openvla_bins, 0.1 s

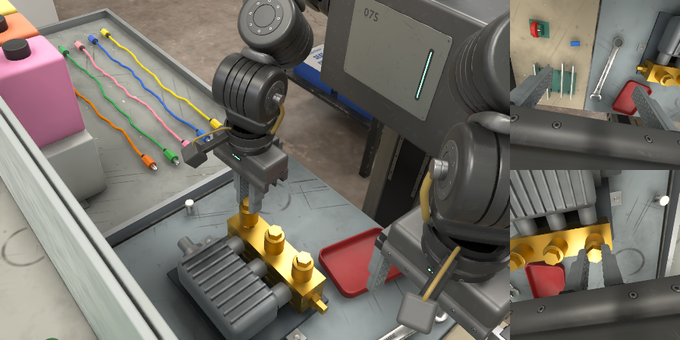R -9 47 717, -2 72 69, -68 -52 52, 18. L 170 155 469, -2 72 69, -59 -57 57, 110. Camera 650, 2 -72 -69

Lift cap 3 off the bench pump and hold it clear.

128 125 125 128 128 128 0 125 126 132 128 133 133 255
